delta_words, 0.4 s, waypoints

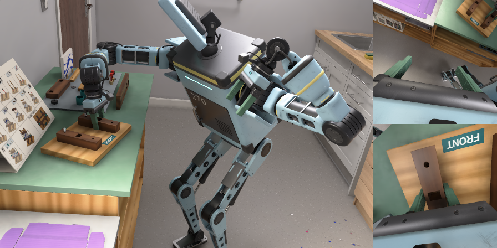R -301 724 1372, 14 99 -4, -30 1 -95, 43. L 194 461 1079, -50 86 -8, -16 0 99, 110. Base. Camera 765, 4 45 89, 100 -8 0

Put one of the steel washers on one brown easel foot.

R left 1 up 4 tipaway 0 open 9 L right 0 tipaway 0 B500500500
